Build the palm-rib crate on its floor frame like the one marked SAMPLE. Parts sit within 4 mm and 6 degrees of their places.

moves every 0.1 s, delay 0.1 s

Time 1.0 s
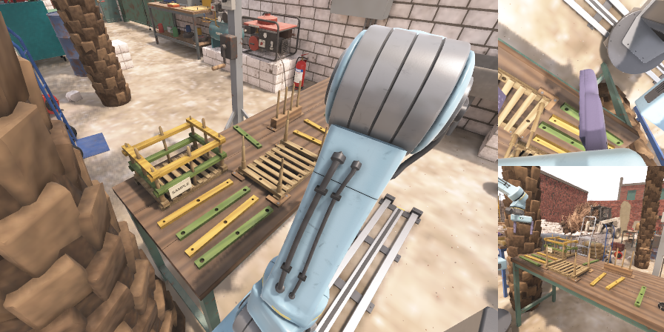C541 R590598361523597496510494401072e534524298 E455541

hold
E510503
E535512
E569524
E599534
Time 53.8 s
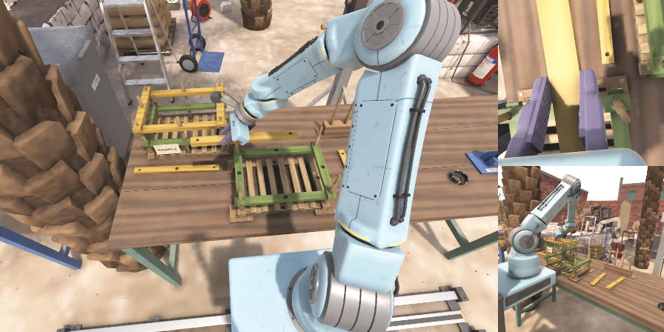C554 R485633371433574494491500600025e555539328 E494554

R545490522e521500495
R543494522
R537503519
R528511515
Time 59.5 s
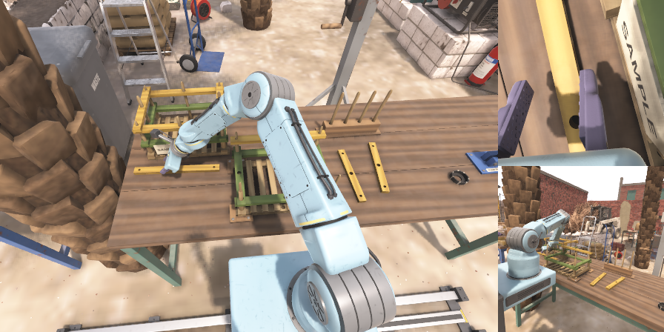C554 R425680381432573502503500600044e512585352 E494554

R500515499
R500512498500501500473
R500506497
hold
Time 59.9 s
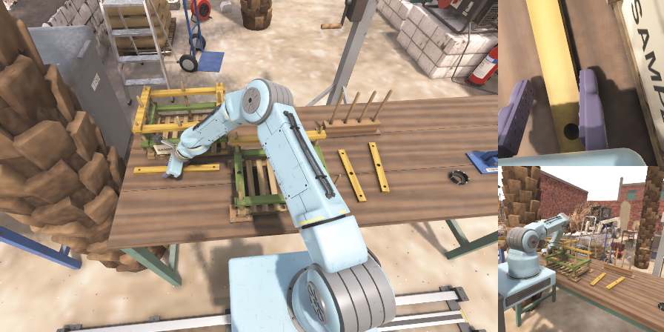C554 R425686380432573503504500600038e513591354 E494554

hold
hold
R500488499
R500475499
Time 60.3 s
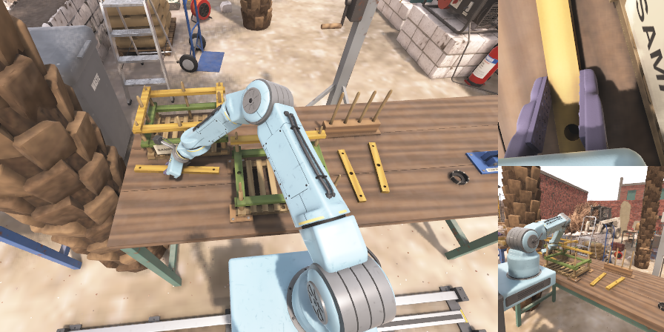C554 R425686380432573503504500600025e513591354 E494554

R500462500
R500453500500500500490
R500448499
R500447500
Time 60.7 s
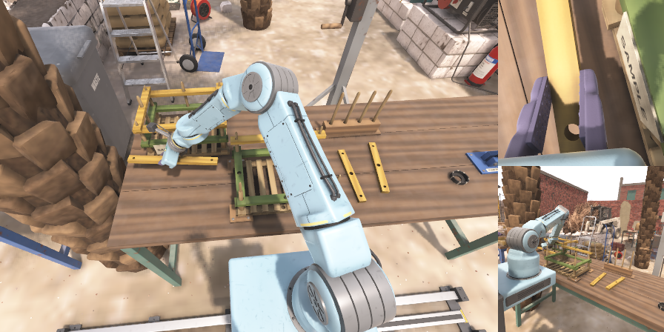C554 R425668380432573503504499600025e513578350 E494554

R500447500
R501447499
R507450497
R515455494500499500500
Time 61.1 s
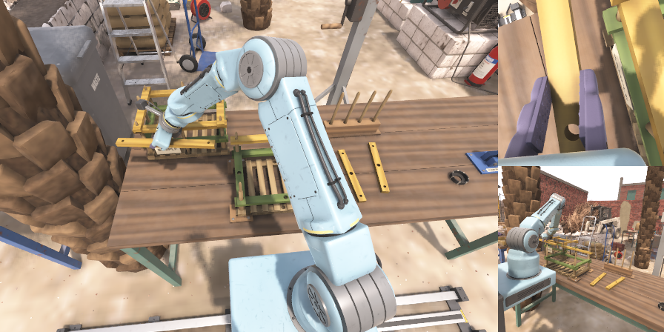C554 R426645379432573503504499600025e512559340 E494554

R530470488
R542485482500499500500
R549493480e546480495
R550496479499498500500e547484495
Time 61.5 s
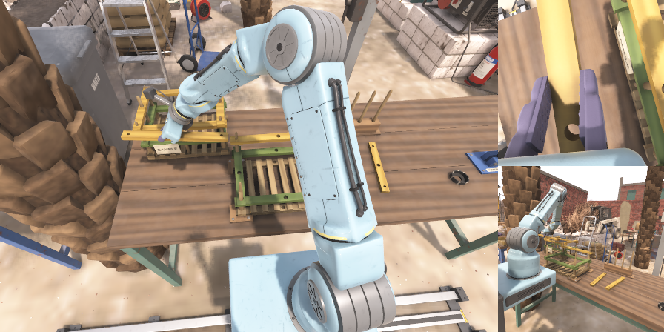C554 R440633373432573503503499600025e522546332 E494554

R550497479e545485492
R549498479e543486490
R550498479500499501500e542487487
R550498479500498501500e541488485
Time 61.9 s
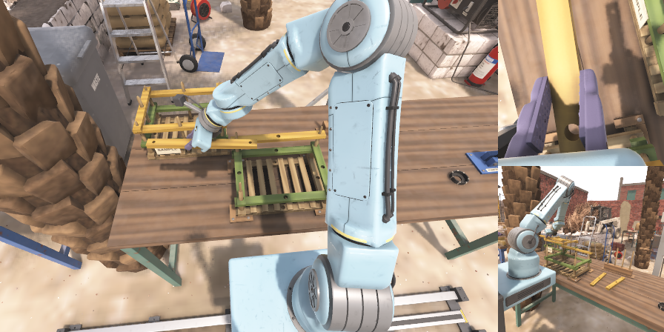C554 R461632363432573501502500600025e542539328 E494554

R549498479499498500500e539489482
R549497479
R549498479499499500500
R550498479
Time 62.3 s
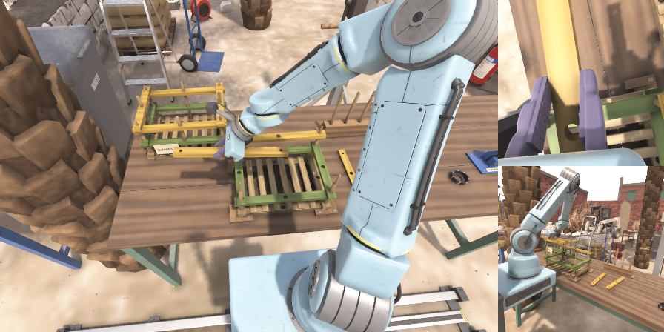C554 R483630354431573500500500600025e559534320 E494554

R549498479500498500500
R549497479
R549497479
R547499480499499501500
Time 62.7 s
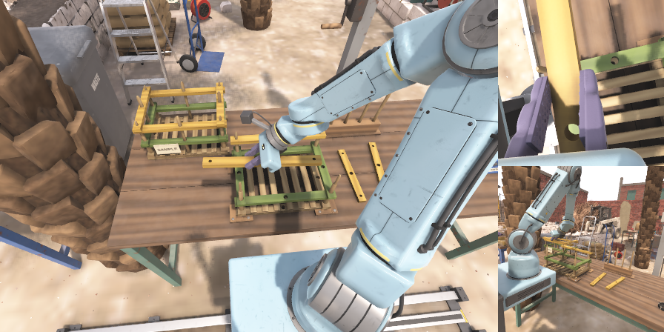C554 R504629344431572498498500600025e571529307 E494554

R541505483
R532511487e519503493
R519514492500499500500e518508504
R509514497e513510510
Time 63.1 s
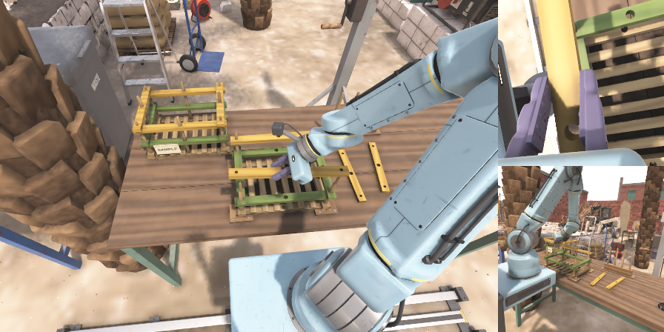C554 R519631337430572497497501600025e578527299 E494554

R503510500e507507508
Re501502502
hold
hold
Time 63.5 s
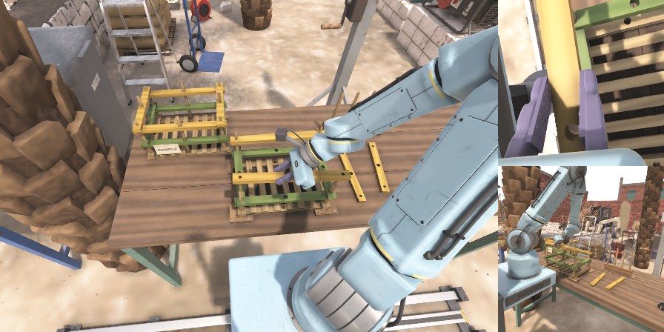C554 R521635336430572497496501600025e582530302 E494554

R500492500
R500487500500500499500
R499493500501499497500
R499503501501499495500
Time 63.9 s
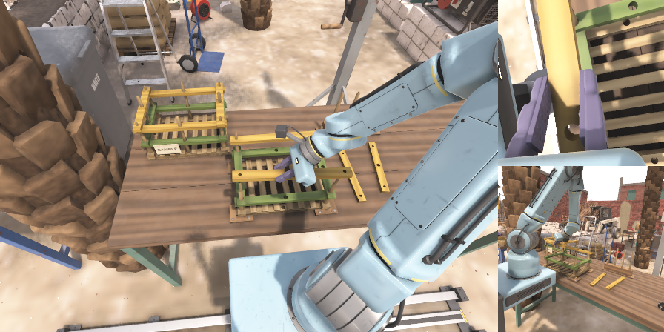C554 R521632337431573497496501600025e579528299 E494554

R500509501500499496500
R500509499
R501506500
hold
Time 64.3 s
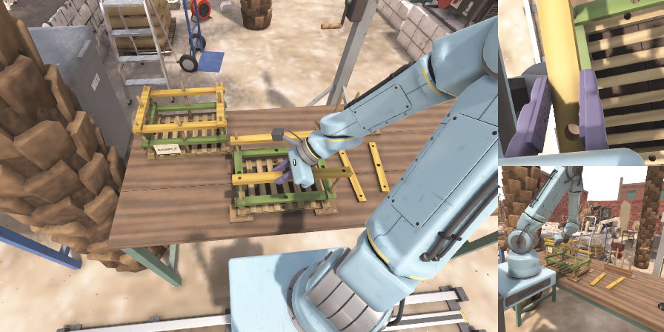C554 R521635336434575496495501600025e578528301 E494554

hold
hold
R499500500501499501500
R499502500502498502500
R500506500
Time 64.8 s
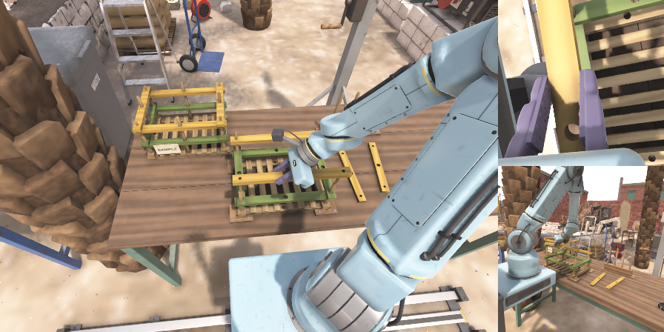C554 R521635337434575496494500600025e579528301 E494554

R500510500
R500513500
R500515500
R500517500
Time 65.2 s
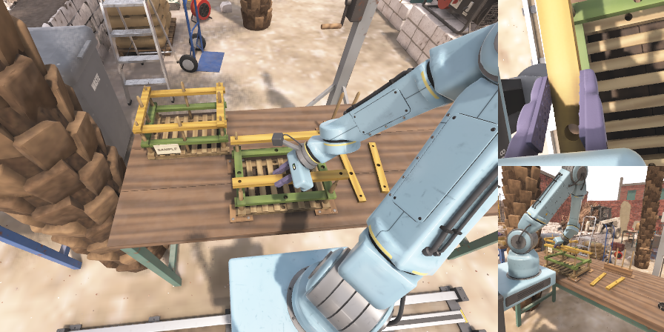C554 R521639337433574496493499600025e582532305 E494554

R500519500
R500517500
R500512500
R500505500
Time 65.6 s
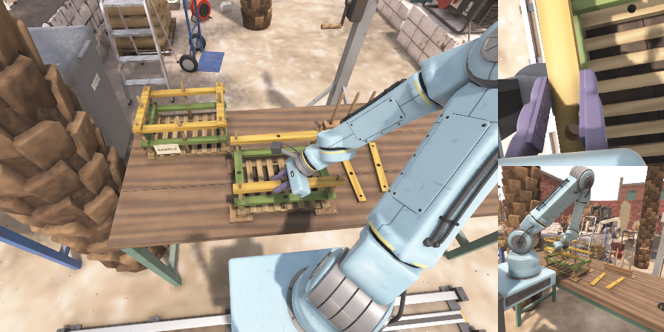C554 R520647336433574496493499600025e588539312 E494554

hold
hold
R500501501500500500519
R500500502
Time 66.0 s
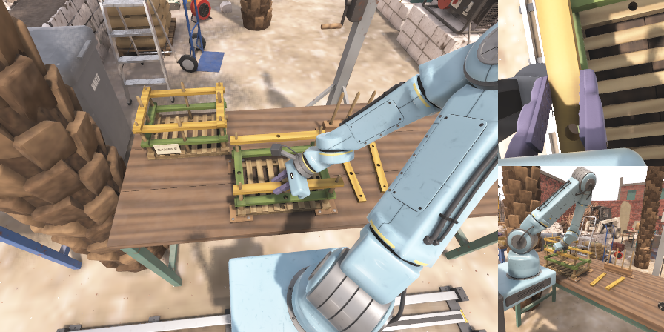C554 R521648336433574496493499600025e589540314 E494554

R500499502
R500496502
R501486502
R505477503500502500500
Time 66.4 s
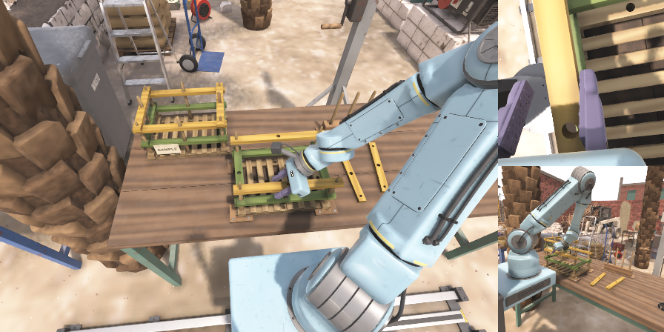C554 R521647337433574496493499600044e588540313 E494554

R517476509500509499500
R531480516500515499500
R539487520500518499500
R541493520500518499500e510496480
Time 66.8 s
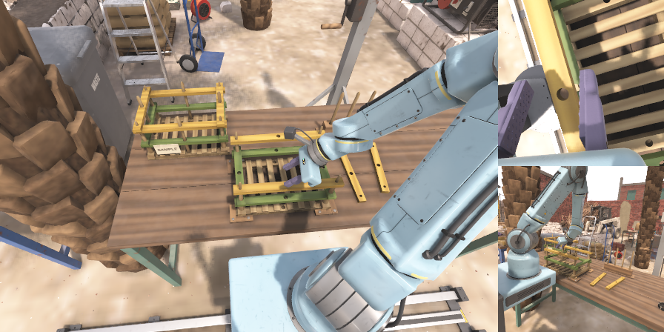C554 R530637342434575507509499600044e584531301 E494554

R542496521500519499500
R543497521500519499500
R542497520499519499500
R542496521499520498500
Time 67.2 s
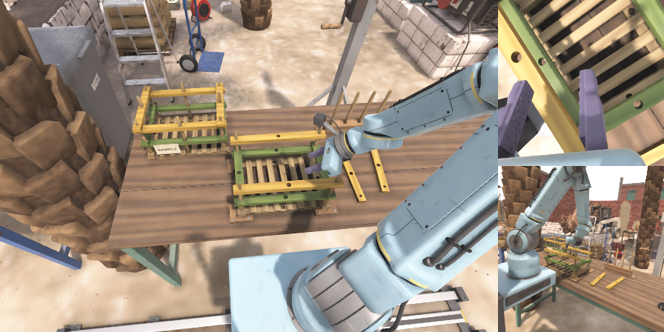C554 R549636351440576524536499593044e587529294 E494554

R542497521500519498500
R543498520500519499500
R543500520499519499500
R543502520499520499500
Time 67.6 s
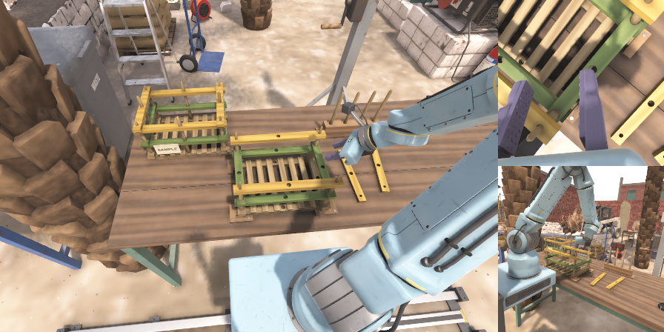C554 R568634359451577539562499579044e589529291 E494554

R542509520499519499500
R543516520499519499500e522515506
R543524520499519499500
R543529519499519499500
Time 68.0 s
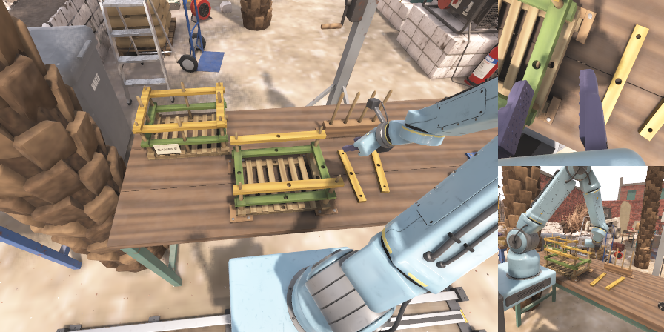C554 R587640367465579550582500557044e595533292 E494554

R542532519499518499500
R542534519499518499500
R542534518499519499500
R542533518499519499500
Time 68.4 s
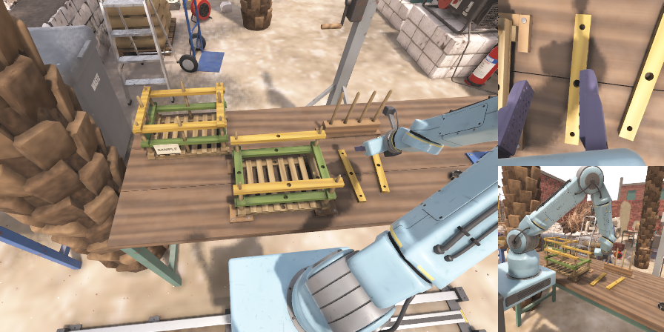C554 R606654375481580557595500533044e609546297 E494554

R543533518499519499500
R541532518499518499500
R537529516499516500500
R532525514499514500500
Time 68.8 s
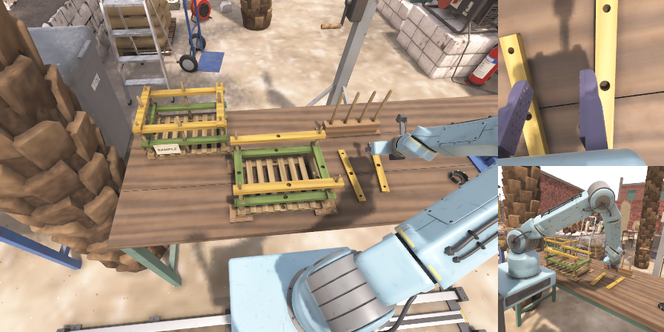C554 R624668382497581558600500505044e623563299 E494554

R523518511500510500500
R515512508500507500500
R508505504
R502501502500501499500
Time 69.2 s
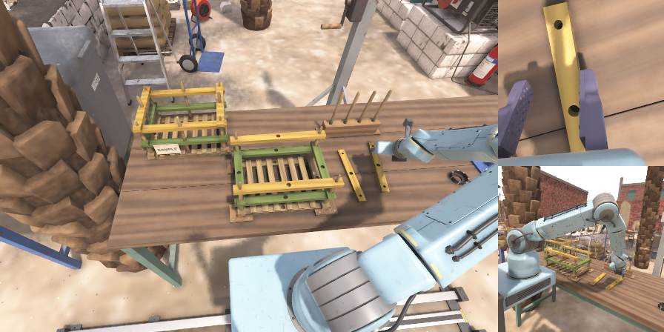C554 R634676386505582557600500491044e627573301 E494554

hold
hold
R499508500
R498516500
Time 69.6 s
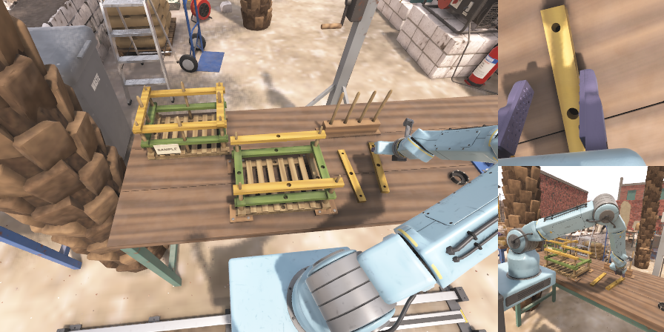C554 R634676386506582557600499491044e628574301 E494554

R497520500
R496518500
R496515500
R497511500500500500473
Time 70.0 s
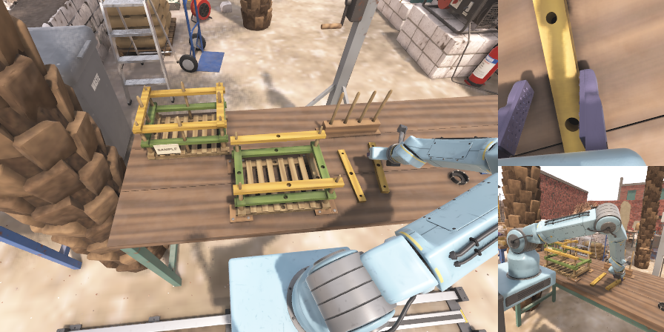C554 R632684386506582557600499491044e633583300 E494554

R498506500
hold
R499500500
hold
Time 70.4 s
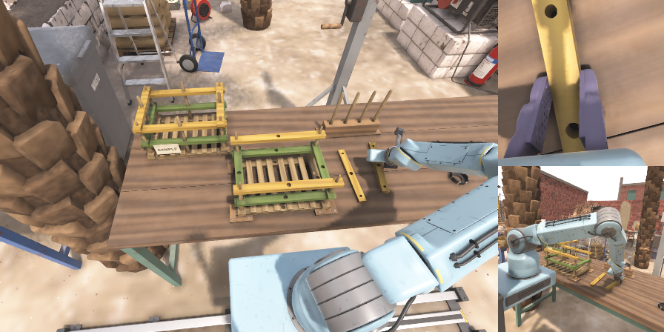C554 R632686386506582557600499491025e634587299 E494554

hold
hold
R499489500500500500490
R497477499
R489468496500499500500
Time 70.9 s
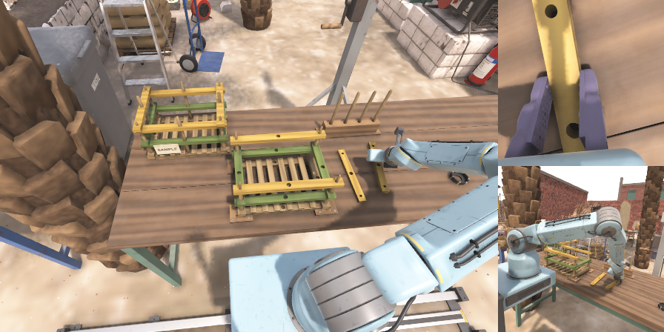C554 R631686386506582557600499491025e633585299 E494554

R480464494500498500500
R471463492500498500500
R464466491500497500500e489470490
R461469490500497500500e489473490
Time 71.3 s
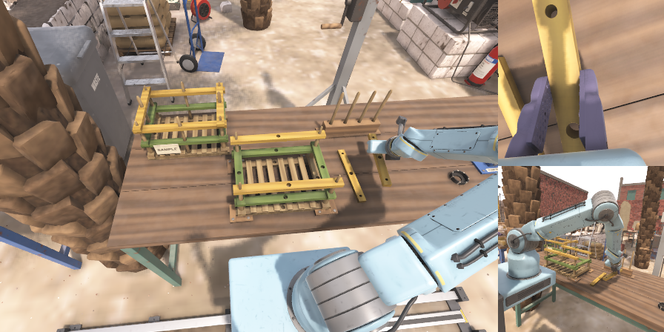C554 R625671385505582557600499492025e628571297 E494554

R461469490499497500500e486472492
R461468489499497500500e483470493
R461469489500497501500e480470494
R462469490500497501500e478470494
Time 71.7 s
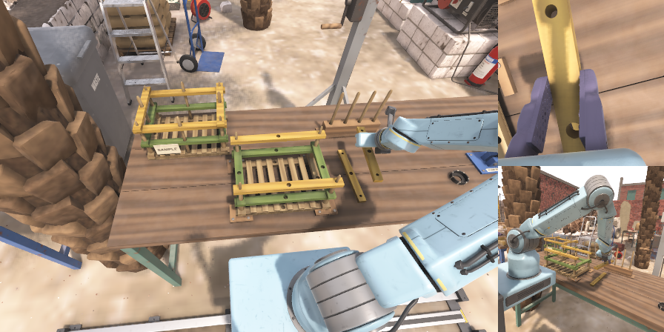C554 R606655380502582557600499497025e622559293 E494554

R461469490500497500500
R461469490500497500500
R461469490500497500500
R461471490500497500500
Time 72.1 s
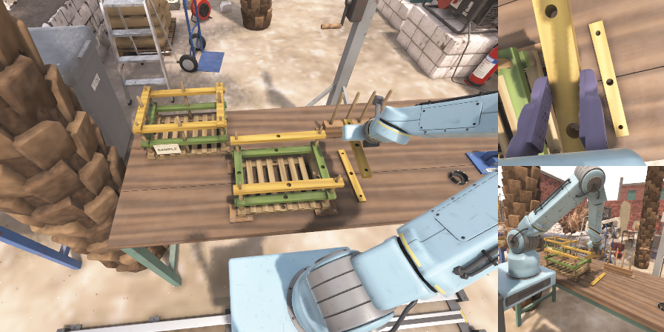C554 R589641376499582558600499502025e612545290 E494554

R461474490500497500500
R465486491500497500500e483487498
R471500492500497500500
R482510495
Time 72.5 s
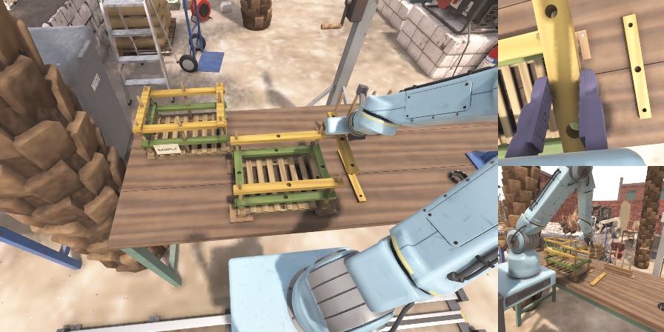C554 R573631372497582558600499506025e600534288 E494554

R491512498
R497508500
hold
hold
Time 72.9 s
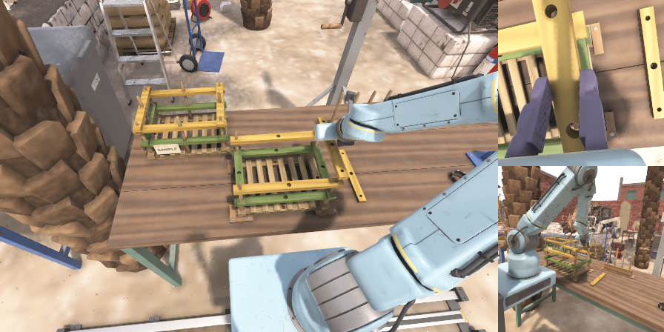C554 R567635371496582558600499508025e603538292 E494554

hold
R501506500
R501512499499499500500
R500516500
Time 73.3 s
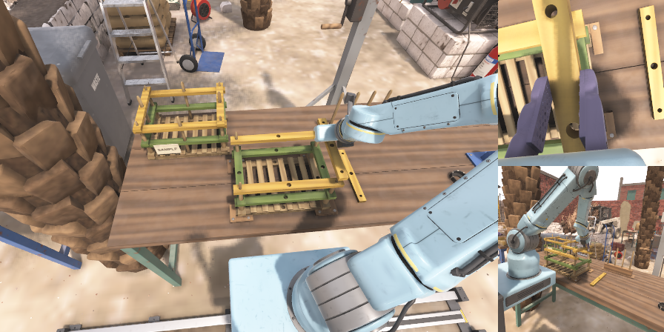C554 R567637371496582558600499508025e604539292 E494554

R499517500
R500516500
R500513500
R500507500
